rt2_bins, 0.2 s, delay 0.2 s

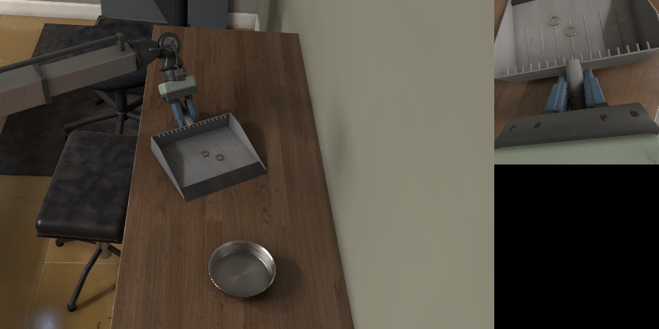R 793 505 34, 41 -49 -77, -77 -64 0, 26. Camera 1071 -709 1093, -6 72 -70, 98 16 9

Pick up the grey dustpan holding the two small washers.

0 135 119 146 127 127 122 255
